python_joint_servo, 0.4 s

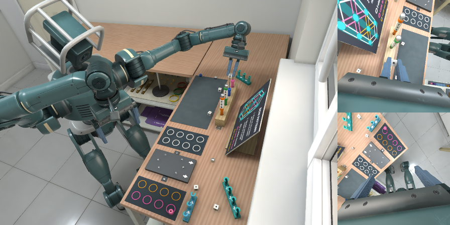R joints 133 13 -101 79 -49 98 -115, 416 -17 1100, 0 0 -100, 0 -100 0, 110. L joints 111 96 -92 68 113 -109 -78, 314 598 944, 17 -48 -86, -86 -49 11, 15. Torso joints 271. Base. Camera 955 -133 1638, -63 35 -69, 59 80 -13
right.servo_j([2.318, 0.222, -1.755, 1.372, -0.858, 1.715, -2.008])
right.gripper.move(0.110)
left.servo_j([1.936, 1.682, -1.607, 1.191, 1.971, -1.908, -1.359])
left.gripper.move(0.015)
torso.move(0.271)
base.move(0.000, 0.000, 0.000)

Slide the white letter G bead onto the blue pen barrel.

left.servo_j([1.926, 1.679, -1.619, 1.177, 1.974, -1.894, -1.378])
left.gripper.move(0.000)
